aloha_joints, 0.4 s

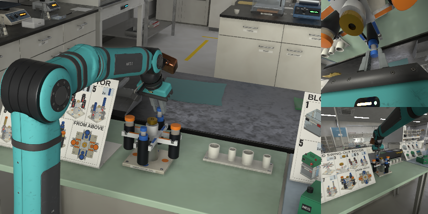R joints 25 -2 104 -4 51 8, 662 -299 965, 38 -24 -89, 53 85 0, 21. Camera -808 -219 1570, 92 -5 -38, -3 -100 6
[0.444, -0.038, 1.818, -0.069, 0.891, 0.141, 0.19]

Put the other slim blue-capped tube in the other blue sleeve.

[0.444, -0.037, 1.829, -0.073, 0.878, 0.144, 0.13]
